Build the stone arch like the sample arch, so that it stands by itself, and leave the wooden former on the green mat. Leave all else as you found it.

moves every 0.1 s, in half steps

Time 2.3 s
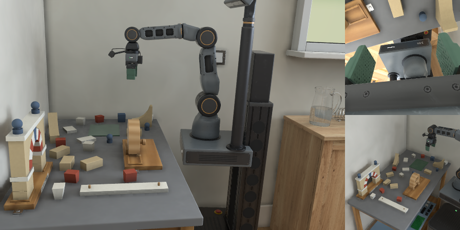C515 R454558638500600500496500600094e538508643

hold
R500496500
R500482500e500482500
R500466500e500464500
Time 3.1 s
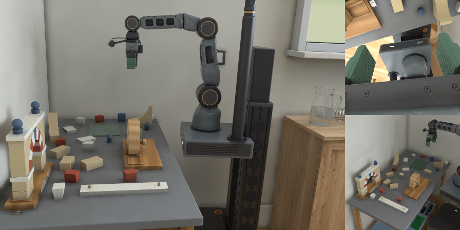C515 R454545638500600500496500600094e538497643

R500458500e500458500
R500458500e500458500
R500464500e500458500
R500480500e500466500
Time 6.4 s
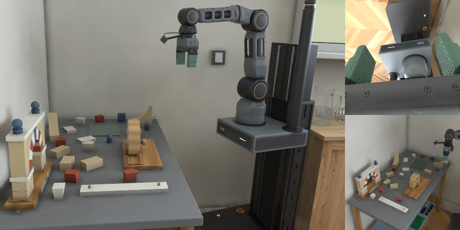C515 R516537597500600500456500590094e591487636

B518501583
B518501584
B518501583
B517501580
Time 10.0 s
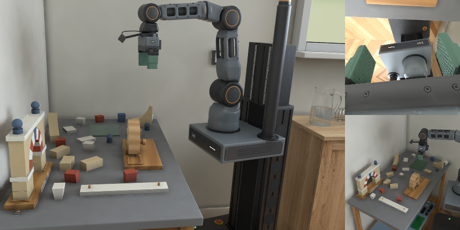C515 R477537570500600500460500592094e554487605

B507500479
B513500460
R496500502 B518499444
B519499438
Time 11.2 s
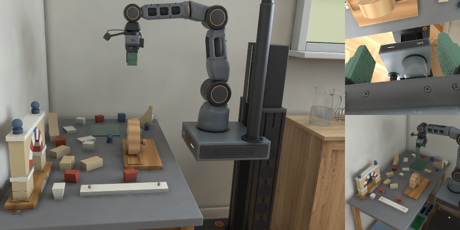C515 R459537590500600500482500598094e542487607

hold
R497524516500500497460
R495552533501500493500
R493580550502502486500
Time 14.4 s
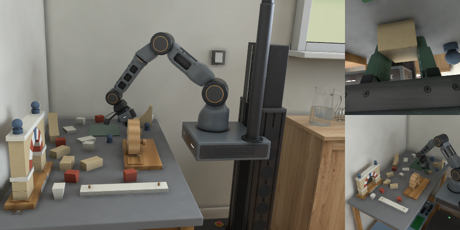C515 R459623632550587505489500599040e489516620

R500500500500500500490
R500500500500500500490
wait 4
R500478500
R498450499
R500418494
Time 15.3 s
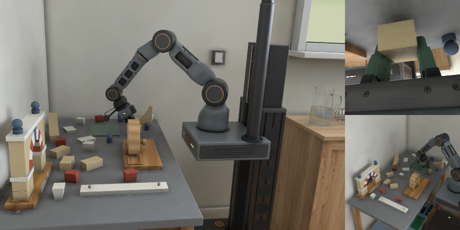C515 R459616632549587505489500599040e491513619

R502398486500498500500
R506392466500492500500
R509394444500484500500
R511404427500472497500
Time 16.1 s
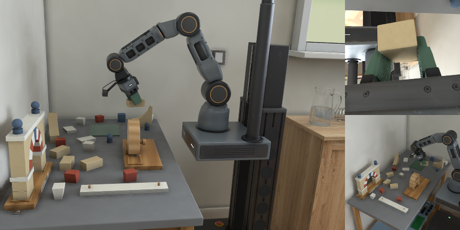C515 R463578604542587526447500585040e514495604

R513448397498444499500
R514456396500442500500
R513466394500442500500
R514476393500442500500
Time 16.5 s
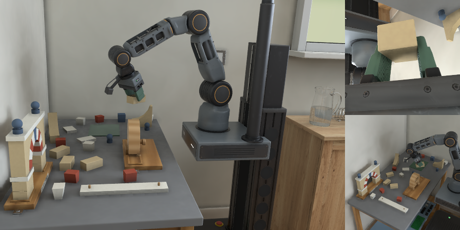C515 R466570582528587541417500556040e521493596

R511486390498442499500
R514500387498442499500
R512516386500442500500
R512538389500444500500
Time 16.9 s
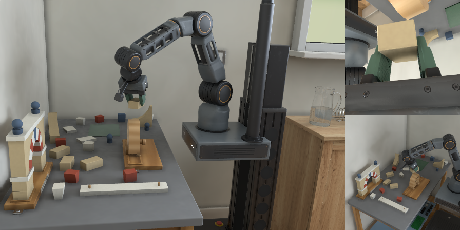C515 R469571558509587549401500517040e523494587

R510560397500448500500
R506586415497452500500
R506604436497458500500
R503614460500472500500
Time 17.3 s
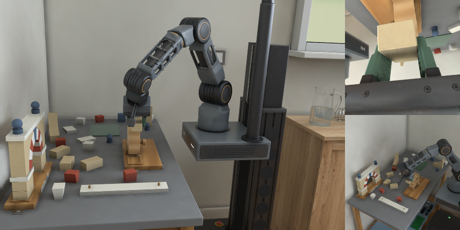C515 R471589542493587549401500485040e520500574

R500616479500486500500
R498606499
R498592511
R497568516
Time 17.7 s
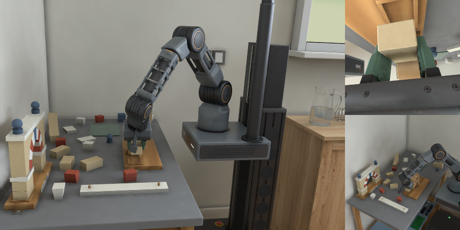C515 R470609542491587549402500481040e515509566

R497548513
R498524509
hold
hold
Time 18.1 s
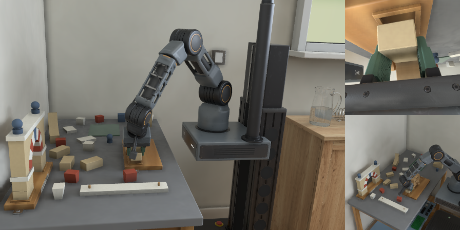C515 R470614543491587549402500481040e512511565

hold
R497504503498500506500
R496508505498500511500
R498508506497500513500
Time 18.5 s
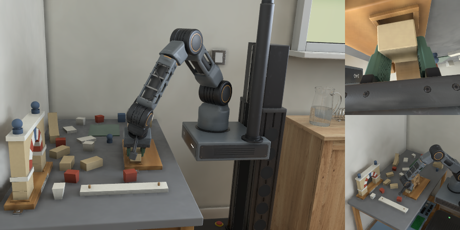C515 R469615544486587548402495481040e513511565

R500506503498500511500
R500506503
R500506500
R502504501
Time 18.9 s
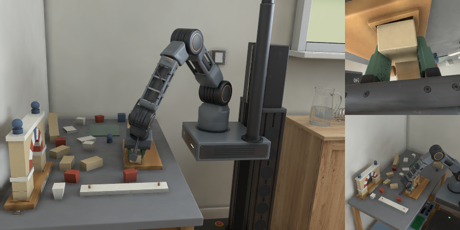C515 R469617544483587547402491482040e513511564

R504502501
R503502500501500493500
R501504498502500486500
R500504500503500487500
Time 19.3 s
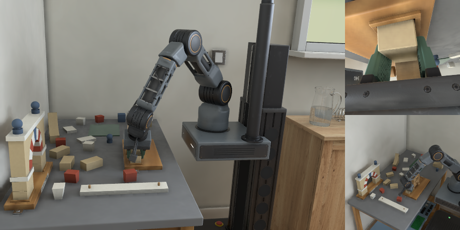C515 R469617544489587548402497482040e512512564

R500502500502500491500
R500502500
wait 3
R500500500500500500514
hold
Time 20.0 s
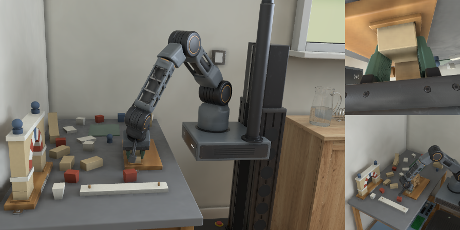C515 R469618544491587549402500482040e511513564

hold
hold
hold
hold
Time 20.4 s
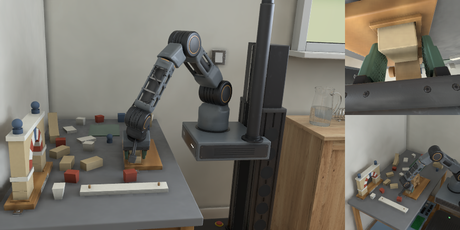C515 R469618544491587549402500482054e511513564

R501486496
R502462489500502500500
R490444484496512499500
R467438480493528499500
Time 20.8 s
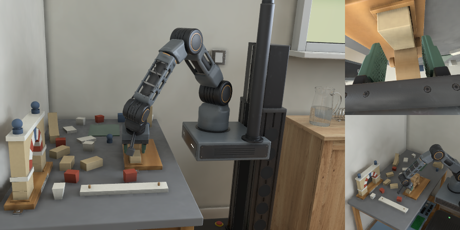C515 R468610541494588547401500487054e512510565

R443448477487540499500
R428466477486548501500
R421484478486552501500
R418498481486552501500
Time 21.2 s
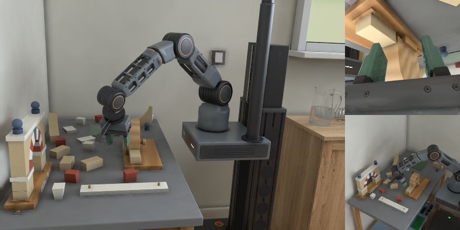C515 R453603536509592538403500523054e505515567

R418508481486550504500
R419516483486550507500
R421526484488548508500
R427536487489542506500
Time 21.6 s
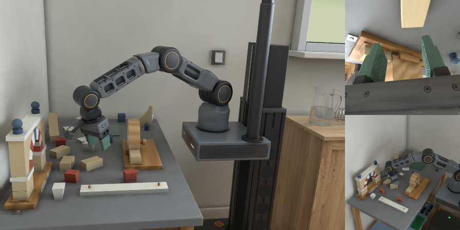C515 R436607533516595525416500555054e493528567

R447544491492532506500
R471546496493520505500
R489536501497510503500
R496518502
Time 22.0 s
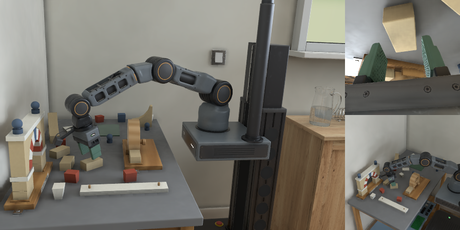C515 R430615532517597519425500566054e488538568

hold
hold
R502516501
R503532503
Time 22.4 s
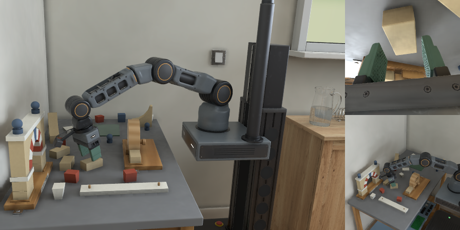C515 R431617533517597520424500565054e488539567

R503538503
R503532503
R503526503
R502520501499500502460
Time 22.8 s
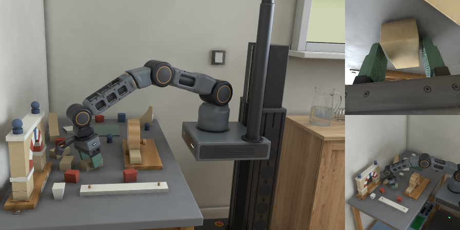C515 R431624533517597520424500565054e487542567

R500510500499500502460
R500504500500500500460
R500502500
R500500500500500500460
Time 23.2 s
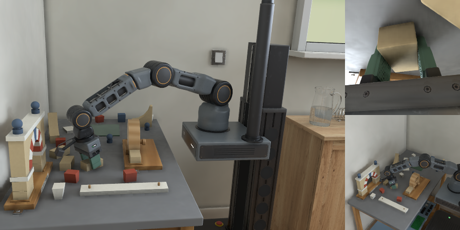C515 R431625533517597519424500565040e487542567

R500500500500500500490
R500500500500500500490
R500500500500500500490
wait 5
R500476500
R504450501500496500500
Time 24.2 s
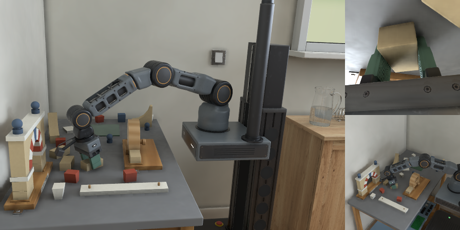C515 R431623533517597519424500565040e487542567

R524428503500480500500
R550426507500464500500
R569432510500450500500
R582444513501444498500
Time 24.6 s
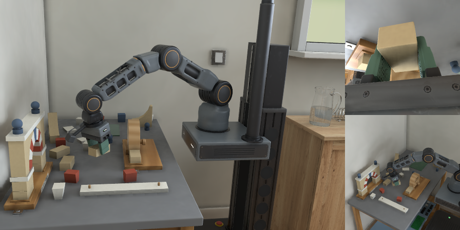C515 R440609534511597522411500546040e495524569

R586456514501442498500
R586464514500440500500
R587474515500442500500
R586486517501448498500
